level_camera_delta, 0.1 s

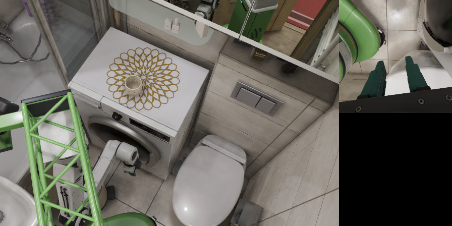R -73 1647 455, 11 99 -7, 27 3 96, 37. Camera 2324, 6 90 43, 100 -6 0

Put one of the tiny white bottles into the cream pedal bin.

R554482493499504490500
